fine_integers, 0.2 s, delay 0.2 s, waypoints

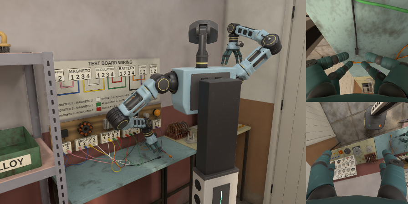R 266 -393 624, 0 0 -100, 0 100 0, 112, tips 19 -66 131, 19 66 131, -19 66 131, -19 -66 131. L 296 166 58, 5 -35 -93, 99 12 0, 29, tips 19 23 109, 19 -23 109, -19 -18 131, -19 18 131. Base. Camera -946 686 692, 90 -37 -22, -38 -93 -1
26567,-39328,62437,1,-31401,-27,11170,1857,-6584,13116,1857,6569,13122,-1857,6569,13122,-1857,-6569,13122,29579,16595,5840,18870,21293,-3453,2933,1857,2268,10906,1857,-2285,10913,-1857,-1775,13109,-1857,1815,13095,0,0,0

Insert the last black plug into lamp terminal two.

26599,-39358,62424,1,-31396,-40,11170,1857,-6583,13116,1857,6567,13123,-1857,6567,13122,-1857,-6567,13123,29579,16595,5240,18857,21314,-3428,2991,1857,2324,10915,1857,-2369,10888,-1857,-1831,13183,-1857,1823,13090,5,1,-4
